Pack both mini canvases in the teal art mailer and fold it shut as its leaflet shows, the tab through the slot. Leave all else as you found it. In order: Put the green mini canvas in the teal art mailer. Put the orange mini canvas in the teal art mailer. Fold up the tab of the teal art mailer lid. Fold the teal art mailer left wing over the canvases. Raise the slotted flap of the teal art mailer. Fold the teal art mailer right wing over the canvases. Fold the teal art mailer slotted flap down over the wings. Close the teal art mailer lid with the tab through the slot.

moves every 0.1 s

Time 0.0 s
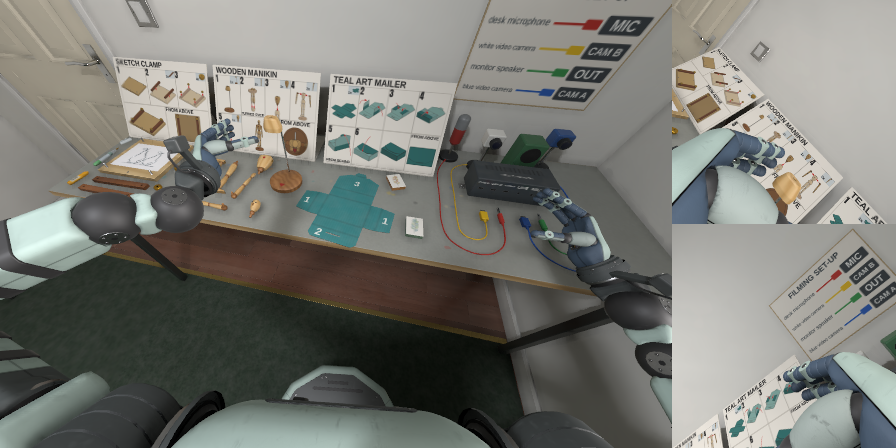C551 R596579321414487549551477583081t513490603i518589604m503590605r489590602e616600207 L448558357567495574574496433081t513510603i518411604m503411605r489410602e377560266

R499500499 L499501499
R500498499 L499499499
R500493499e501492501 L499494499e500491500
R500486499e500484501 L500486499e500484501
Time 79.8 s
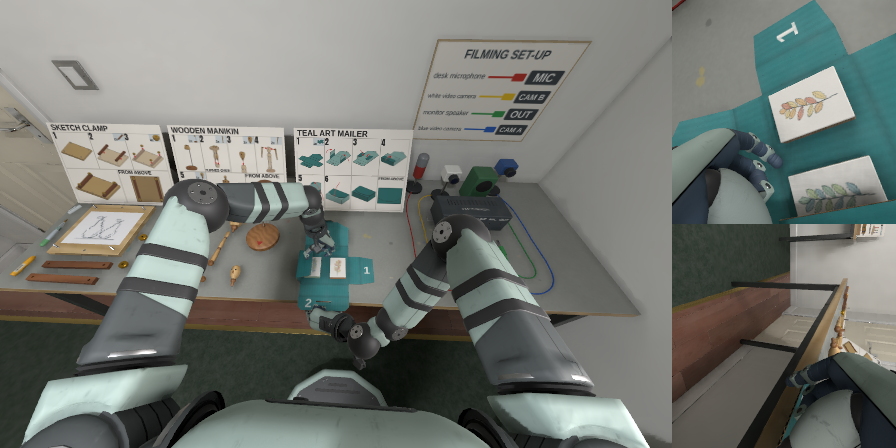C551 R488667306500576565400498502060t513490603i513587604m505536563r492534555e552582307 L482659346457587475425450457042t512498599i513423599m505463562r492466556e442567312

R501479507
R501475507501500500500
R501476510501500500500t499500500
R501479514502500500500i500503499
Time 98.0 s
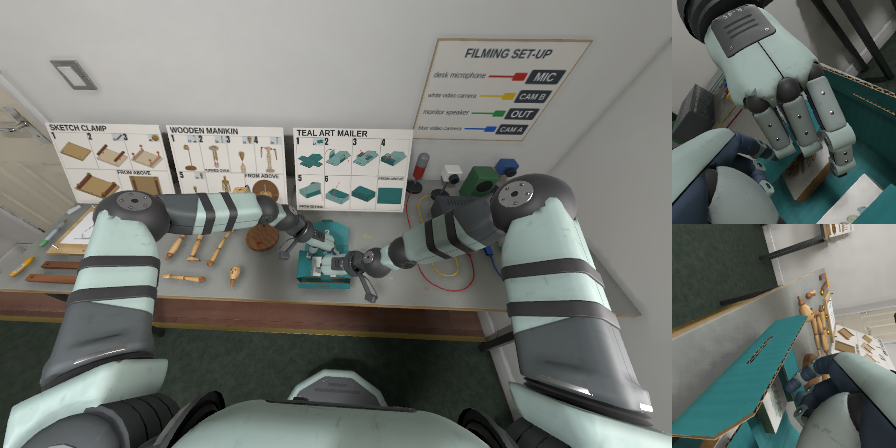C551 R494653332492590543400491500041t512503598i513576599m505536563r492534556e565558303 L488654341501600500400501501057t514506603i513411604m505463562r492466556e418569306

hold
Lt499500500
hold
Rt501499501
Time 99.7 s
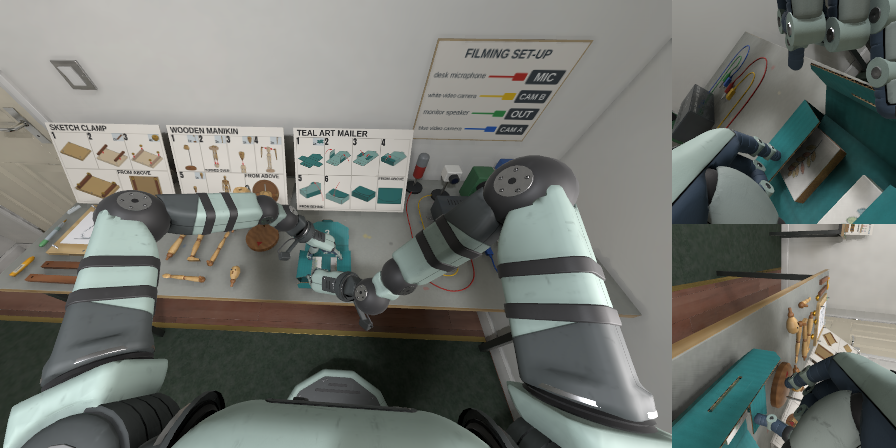C551 R490642318498574567400498500058t512490603i512585605m505536563r492534556e557550302 L488654341501600500400501500057t513507603i513411603m505463562r492466556e418569307

R498518480
R498522493500499500500
R498521501e501522505 Li500502500
R500513503
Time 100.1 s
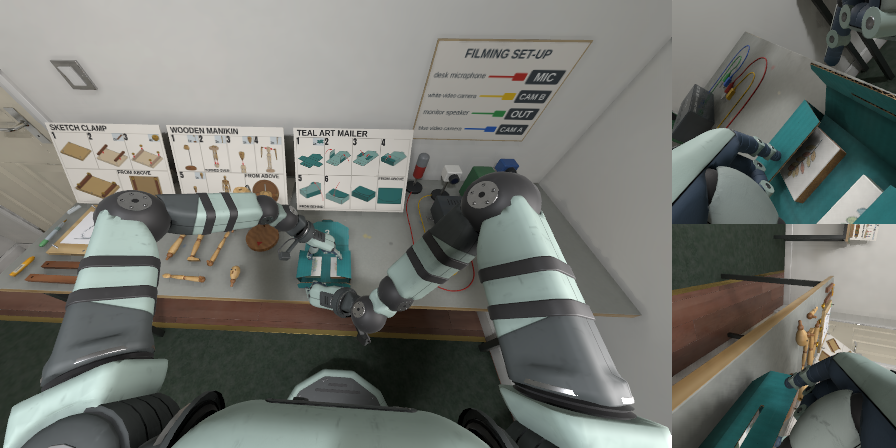C551 R489649314498573568400498499059t513489603i512585605m505536563r492534556e555559305 L488654341501600500400501500057t513507603i513411603m505463562r492466556e418569307

Li500502501
Li500503501
Li500505502
R500501499 Li500506502
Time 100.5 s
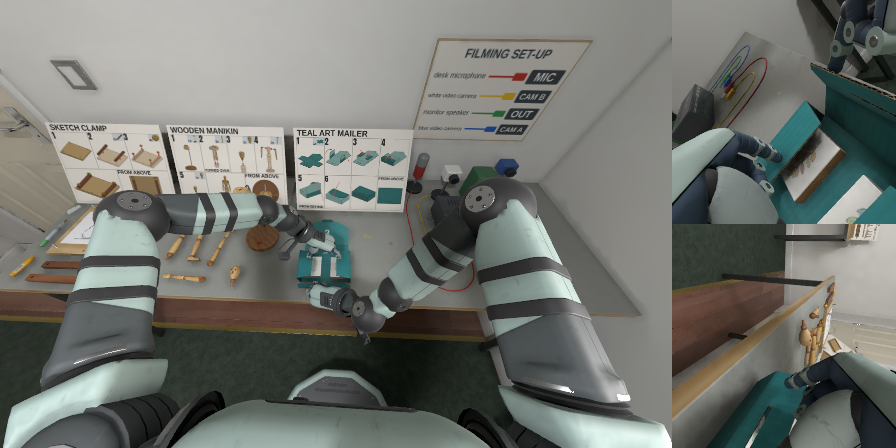C551 R489650315498573568400498499059t513489603i512585605m505536563r492534556e556560305 L488654341501600500400501500056t513507603i513413604m505463562r492466556e418569307

R500501500 Li500505501
R500501503 Li500505501
R501501506501500500500
R501500508502500500500
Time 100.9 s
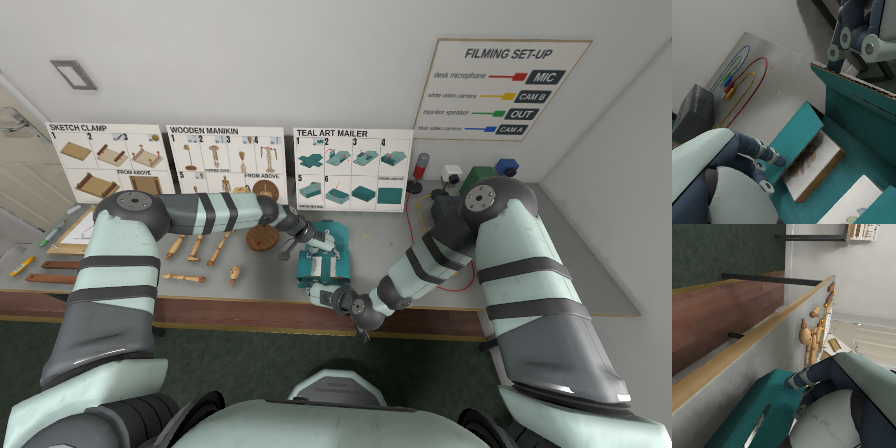C551 R489650316498573568400498499059t513489603i512585605m505536563r492534556e556560305 L488654341501600500400501500053t513507603i513419606m505463562r492466556e418569307

R501499510
R501499511502500500500
R500501511
R500503510
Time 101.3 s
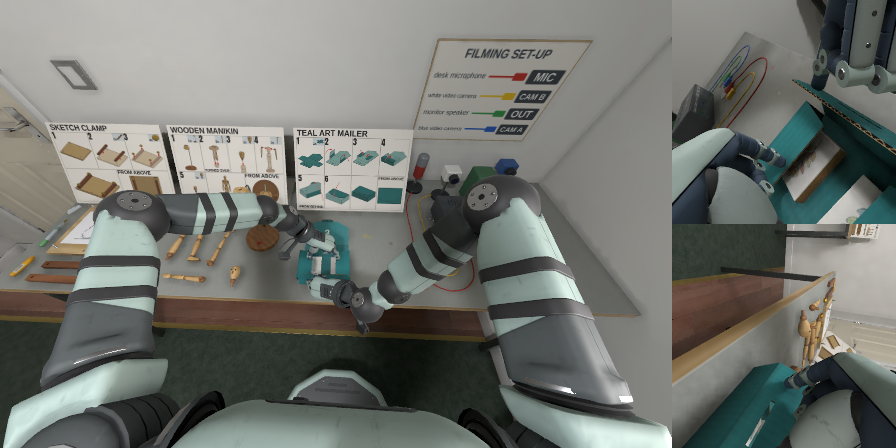C551 R489650320498571570400499499059t513489603i512585605m505536563r492534556e556559305 L488654341501600500400501500053t513507603i513419606m505463562r492466556e418569307

R501503510501500500500
R501504510 Lt501500500
R501505509
R501506508t501501501 Lt502500500
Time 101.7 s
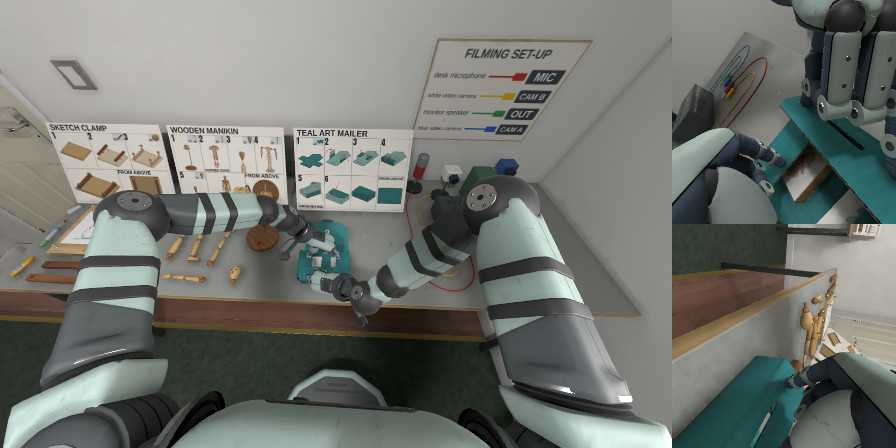C551 R489651325498571571400499499059t512489603i512585605m505536563r492534556e556560305 L488654341501600500400501500053t513507603i513420606m505463562r492466556e418569307

R500506506 Lt502500500
R500505505i501504499 Lt503500500
R500505504i501505498 Lt503500500
R500505503t503502501i501505498 Lt503500500
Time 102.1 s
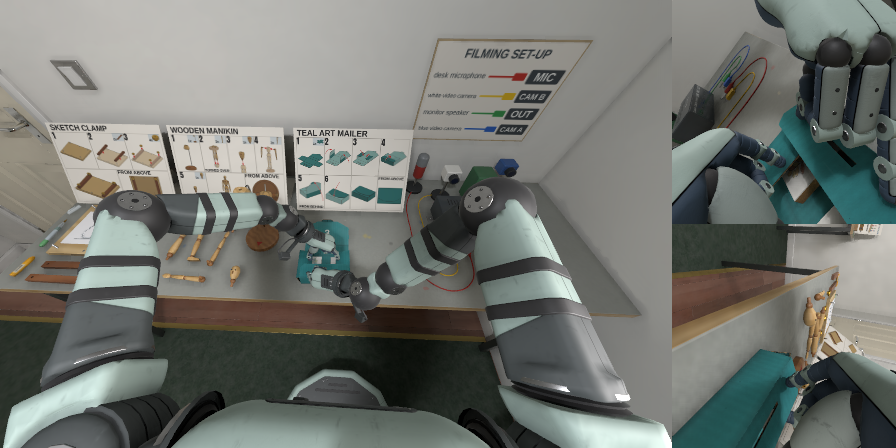C551 R489652328498571571400499499061t511488603i512587604m505536563r492534556e555561305 L488654341501600500400501500053t516507603i513420606m505463562r492466556e418569307

R500505503i501504498
R501504503t504503501i501505498 Lt502500500i501500500
R501503503 Lt500499500
Lt502500500
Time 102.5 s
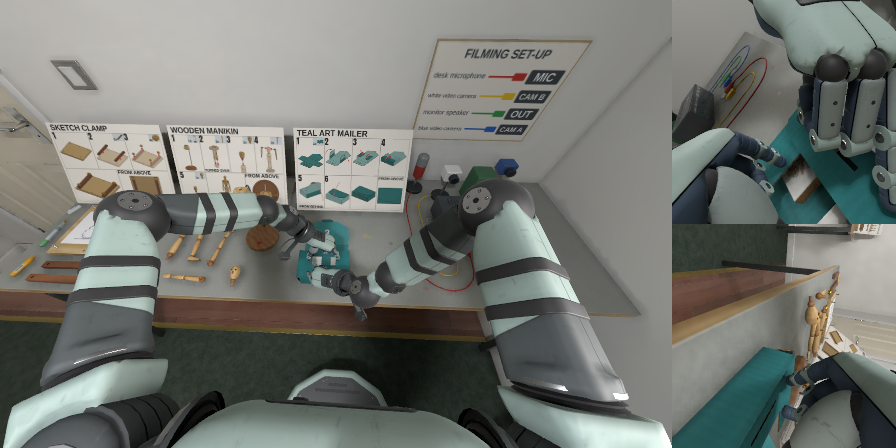C551 R489653329498571571400499499061t512489603i513588604m505536563r492534556e555561305 L488654341501600500400501500053t517507603i513420606m505463562r492466556e418569307

Rt503503501 Lt499500500
Lt501500500
Rt503504501 Lt499499500
Lt501500500i500501500
Lt499500500
Lt501500500
hold
Lt497502501
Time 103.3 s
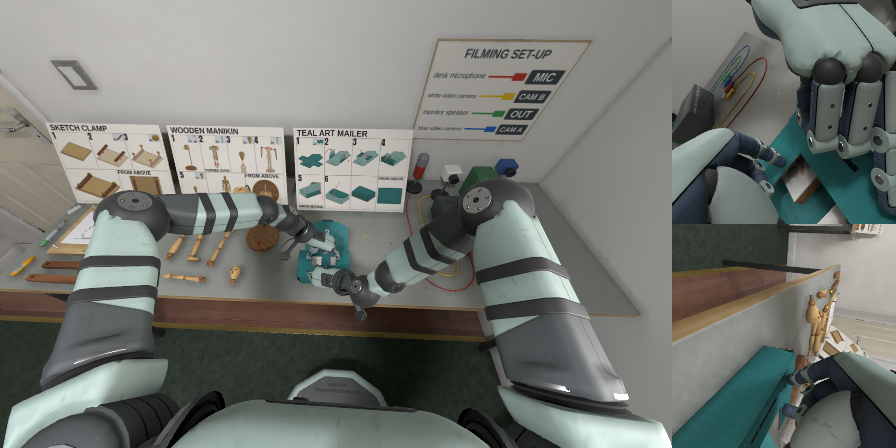C551 R489653329499571571400499499061t513489603i513589604m505536563r492534556e555561305 L488654341501600500400501500053t518507603i513420606m505463562r492466556e418569307

Rt503504500i500503498 Lt498503501
Lt497502500i500501500
Lt496501499
Lt495500499i499501501
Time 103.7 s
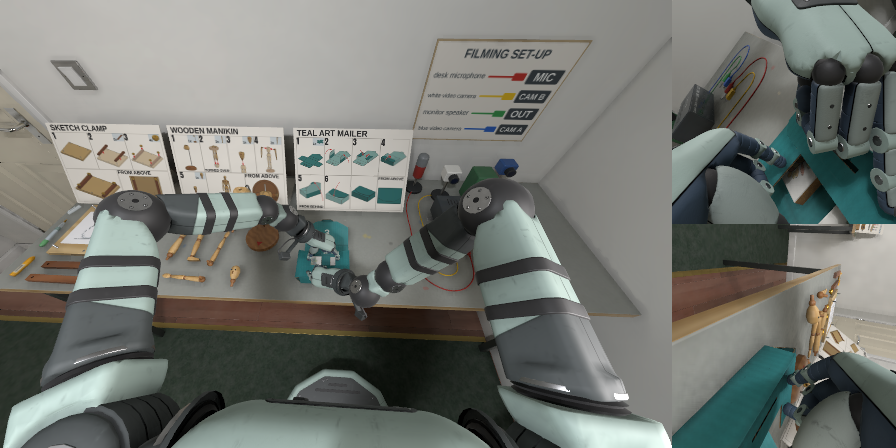C551 R489653329499571571400499499060t512490602i513589604m505536563r492534556e555561305 L488654341501600500400501500056t514510603i513420606m505463562r492466556e418569307

Rt504503501
Rt505502501 Lt499500500i500502500
Ri500502499 Lt501501501i500501500
Li500499500
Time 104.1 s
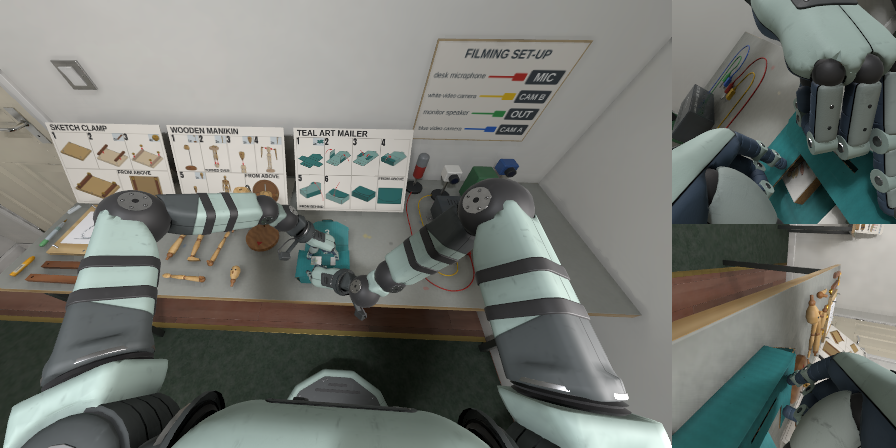C551 R489653329499571571400499499059t512491603i513589604m505536563r492534556e555561305 L488654341501600500400501500056t512511603i513422606m505463562r492466556e418569307

Li500498499
Ri500503498
Ri500503498 Lt501500500i500498499
R500502500t505502500i500503498
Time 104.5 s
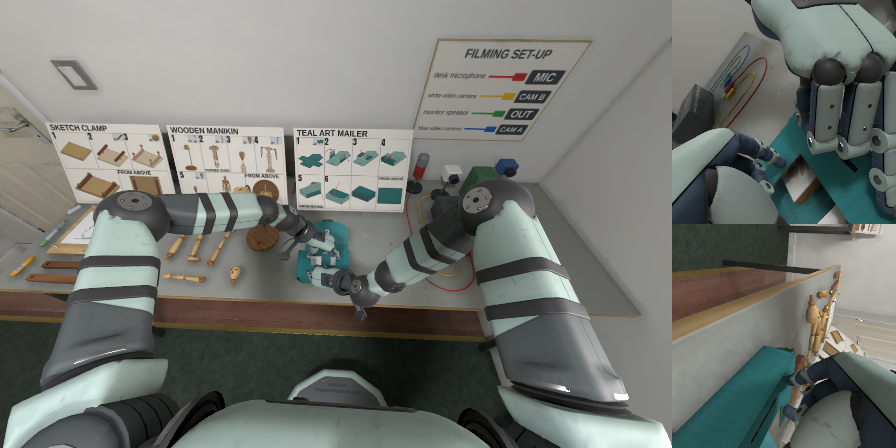C551 R489653329499571571400499499059t512491603i513589604m505536563r492534556e555561305 L488654341501600500400501500057t512511603i513420605m505463562r492466556e418569307

Ri500504498
Rt505502500i500504498 Li501500500
Rt505502500i500504497 Lt501499500
Rt506502500
Ri501503499 Li500501500
Ri500501500 Li500501501
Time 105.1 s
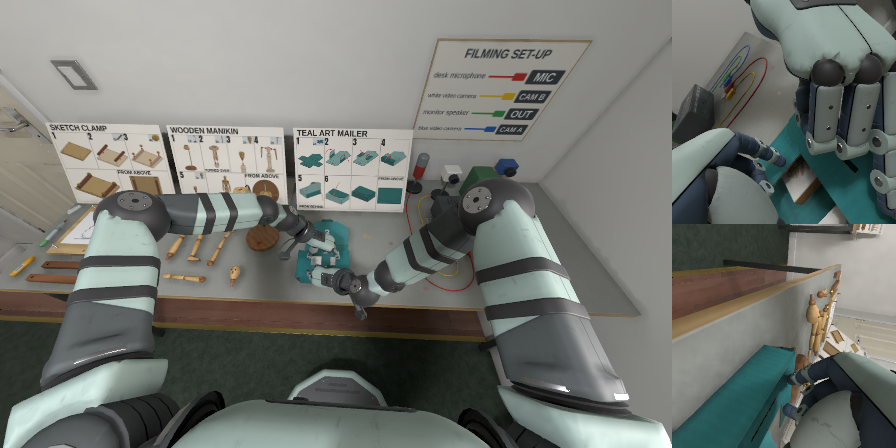C551 R489653330499571571400499499059t513491602i513590603m505536563r492534556e555561305 L488654341501600500400501500056t513510603i513419605m505463562r492466556e418569307

Ri500499500 Li500502501
L500500499
R500503499 L498496500500497499500t499500500
R500504499 L494491502500492497500
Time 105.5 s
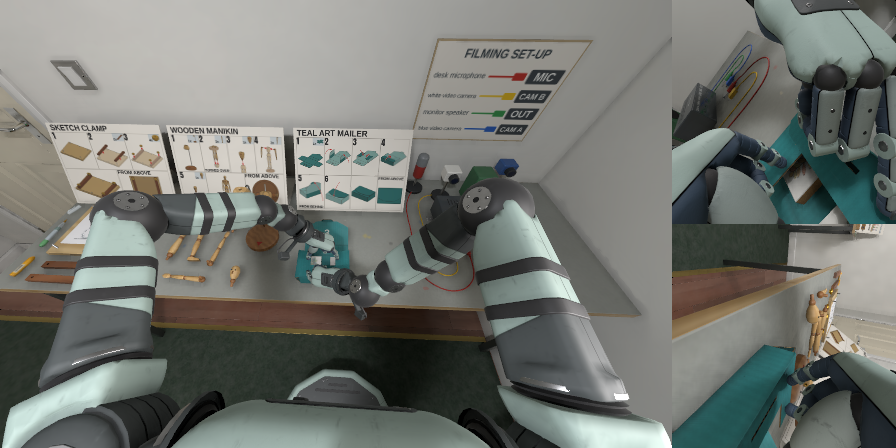C551 R489653330499571571400499499059t512491602i513589603m505536563r492534556e555561305 L488652341502600500400502497055t513510603i513421606m505463562r492466556e417568306

L488490503501488495500i500496499
L482493504501485494500i500492498
L477499504501484493500i499491498
Rt507502501 L476503503501484493500
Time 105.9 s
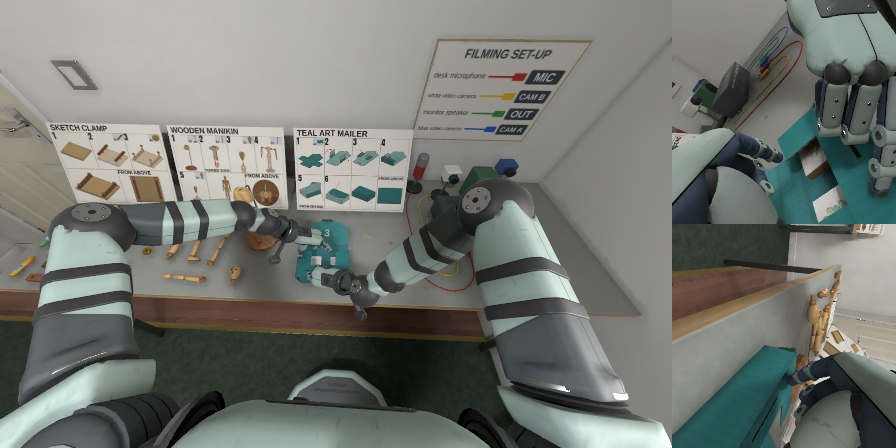C551 R489653330499570571400500499059t512491602i512589603m505536563r492534556e555561305 L481650343510600502403510479059t512510603i513413605m505463562r492466556e406569301

Ri501500500 L481507502502484493500
L487511502502485494500
L496511501502490495500
L504508500501495497500
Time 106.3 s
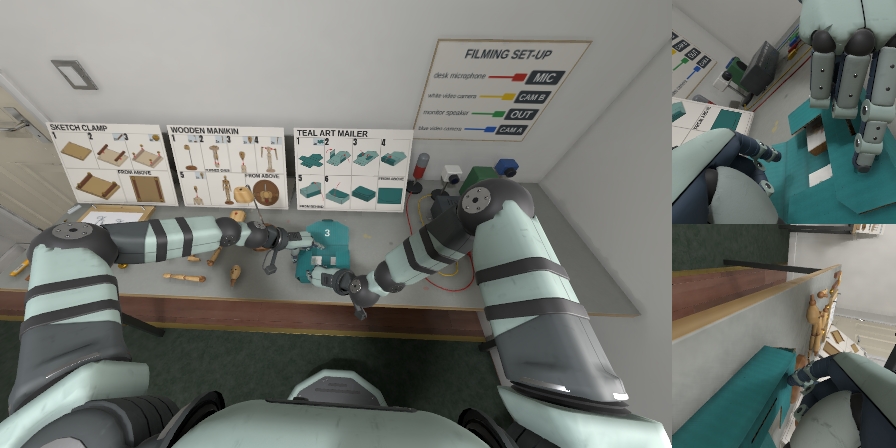C551 R489653330499570571400500499059t512491602i512589603m505536563r492534556e555561306 L476653345517598507410519460060t512510603i512411604m505463562r492466556e398574296

Ri501500500 L509504500
Ri501498500 L510503500
Ri501497501 L510501499501500500500t501500500e503505502
Ri501496501 L509501499e502503501
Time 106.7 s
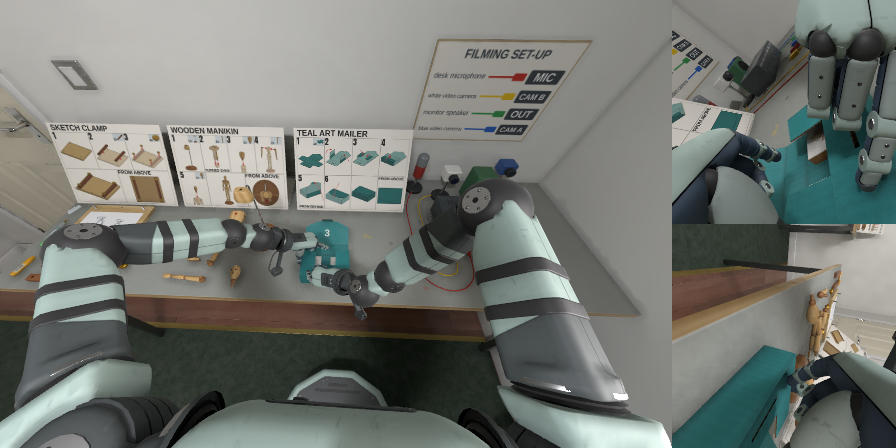C551 R489653330499570571400500499058t512491603i513588603m505536563r492534556e555561305 L479654345518598508411520459061t512511603i512411604m505463562r492466556e399576297

Rt506502500i501494502 L507501499
Ri501493502 L506500500
Ri502493502 L504501499t502499500
Ri502492502
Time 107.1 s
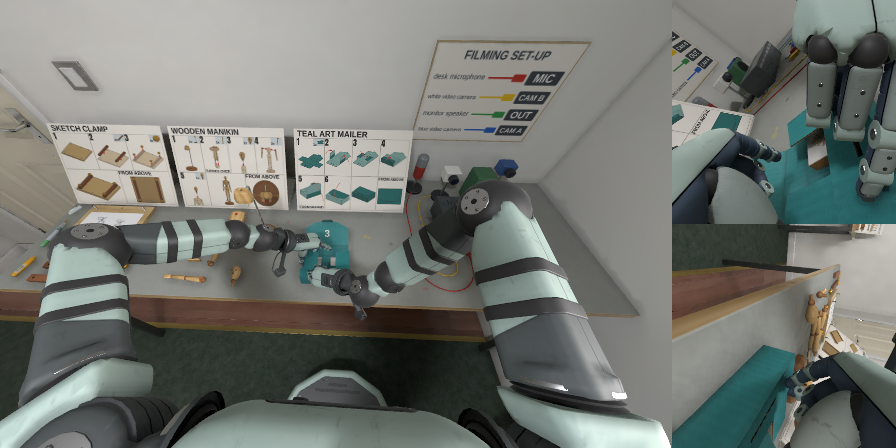C551 R489654330498570571400499499057t513490602i513585604m505536563r492534556e555562306 L481655345518598509411520459061t512511603i512411604m505463562r492466556e400577297

Ri502492502 L497499500499499500500
Ri502491502 L493497501499498502500t502499500
Rt505503500 L492492504499497504500t500499501
Ri502492502 L495488506498496505500t499500501
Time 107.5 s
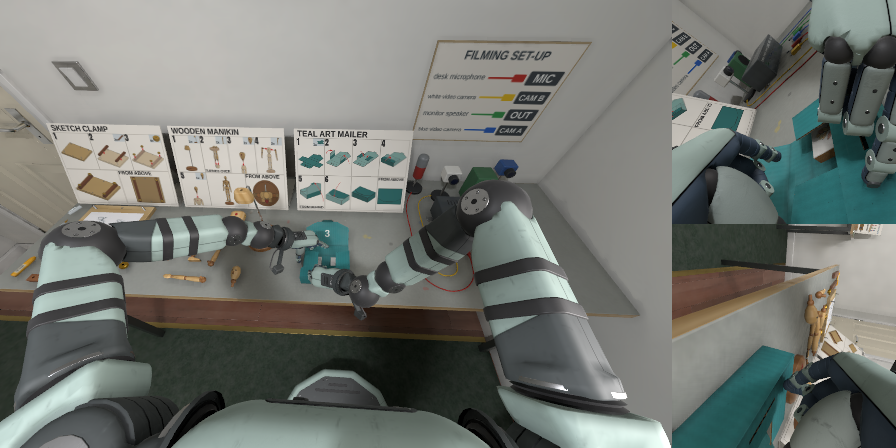C551 R489654330498570571400499499055t513491602i513582605m505536563r492534556e556562306 L478652346515599508412517456060t514510603i512411604m505463562r492466556e400575297

Rt504502501 L498490505498497504500
Rt504502501
R502505499500500500500
hold
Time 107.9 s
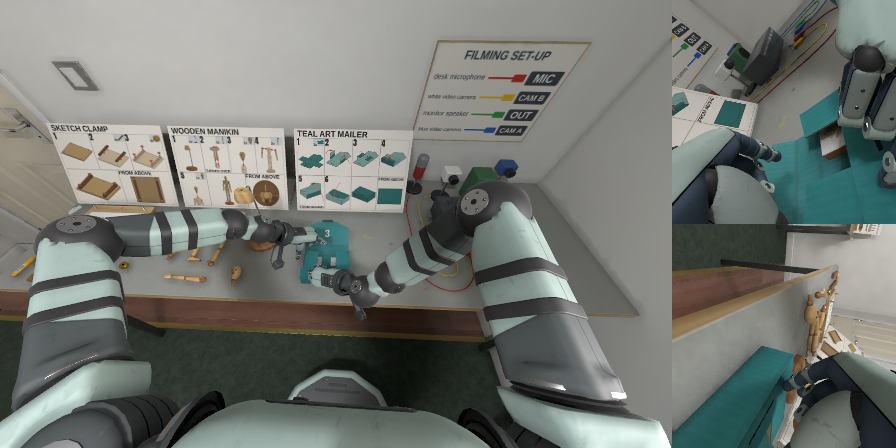C551 R488654330498570571400498499055t512491602i513581606m505536563r492534556e556562306 L478650347512599506412514454060t513510603i512411604m505463562r492466556e401573298

Rt504502500i502494501
L501501500
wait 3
Ri503494501
L501498501499498501500
L503489506497496503500
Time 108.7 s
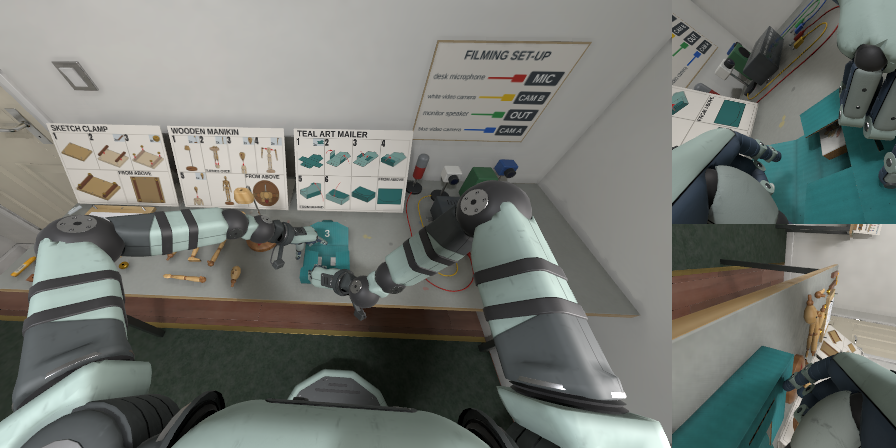C551 R488654330498570571400498499055t512491602i513581605m505536563r492534556e556562306 L478650347512599506413513453060t513510603i512411604m505463562r492466556e401572298

L505483512495493505500
L506484518493490507500
L507489520492488508500
L507492521492488509500
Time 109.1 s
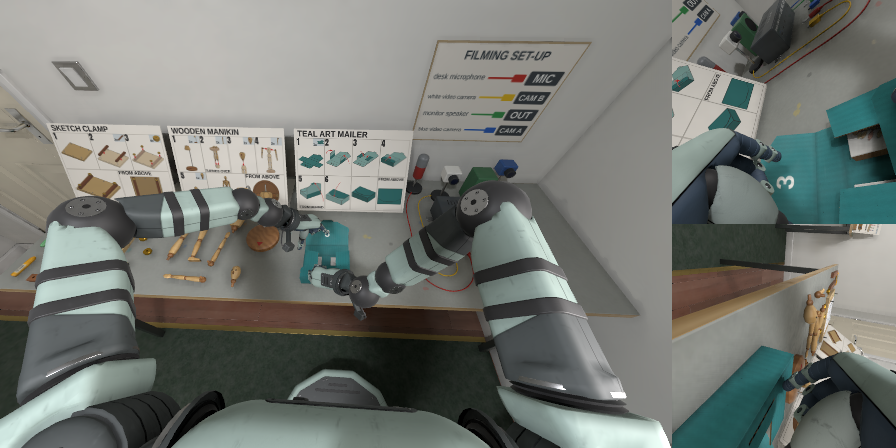C551 R488654330498570571400498499055t512491602i513581605m505536563r492534556e556562306 L479644353504600499418503443060t513510603i512411604m505463562r492466556e409566302

Ri503493502 L507494521492488509500
L506495521492487509500
L506496521492487509500
Ri503494501 L506496521491488509500
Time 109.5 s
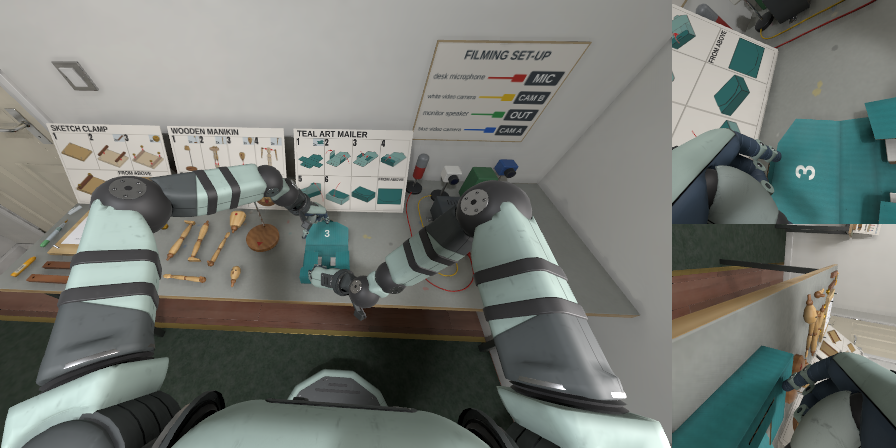C551 R488653330498570571400498499054t512492602i513581606m505536563r492534556e555562306 L481641362492598484432483428060t513510603i512411604m505463562r492466556e424562308

L507496521491488509500
Ri503495501 L506496521492488509500
L505499519492488509500
Ri503495501 L504502516493489507500
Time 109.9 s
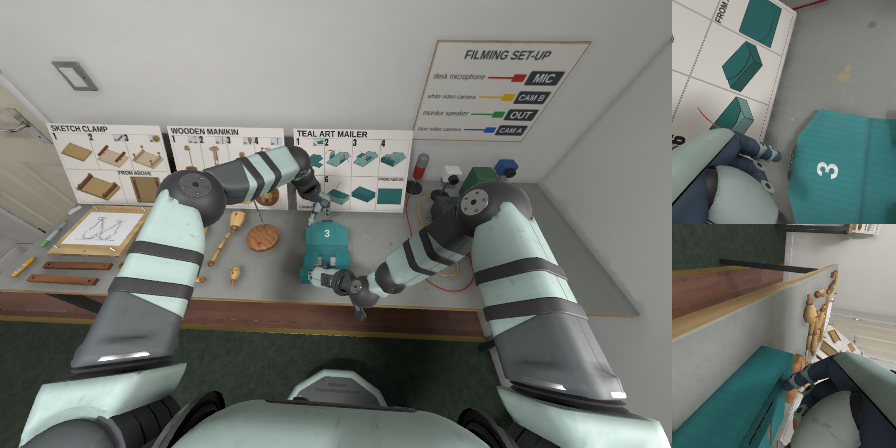C551 R488653330498570571400498499054t512492602i513581606m505536563r492534556e555562306 L483640371484594469449465421060t513510603i512411604m505463562r492466556e446563311

L502507515494490506500
Ri503495501 L503510513496492505500
L506520508498496504500
L504529504
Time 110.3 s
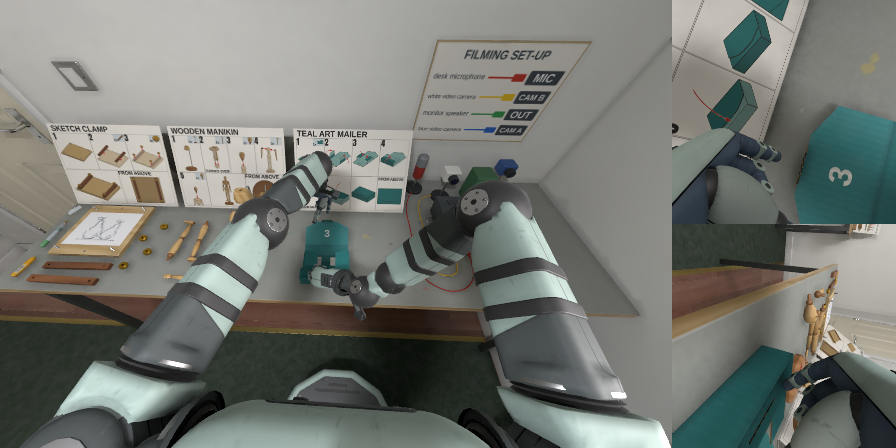C551 R488653330498570571400498499054t512492602i513582606m505536563r492534556e555562305 L485643376482590461460457419060t513510603i512411604m505463562r492466556e467577309

L499532500500499501500
L498522499
L499512498
hold
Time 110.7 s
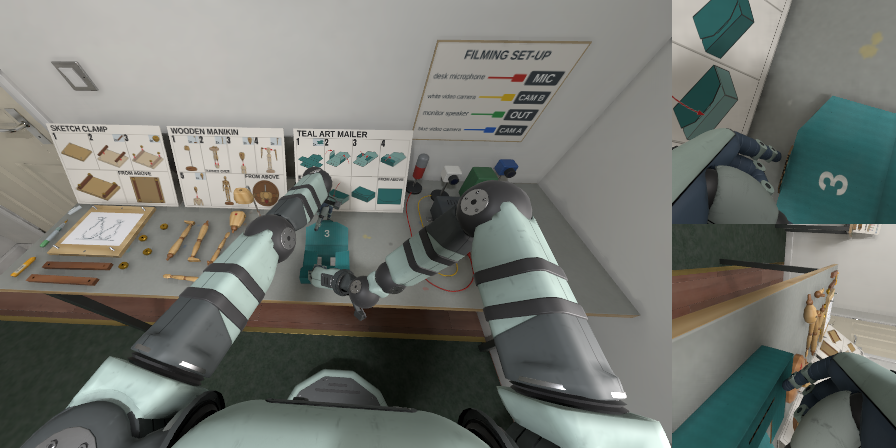C551 R488653330498570571400498499054t512492602i513581606m505536563r492534556e555562305 L485654376481590460462456419060t513510603i512411604m505463562r492466556e468584308

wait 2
Ri502495501
hold
L497500498
hold
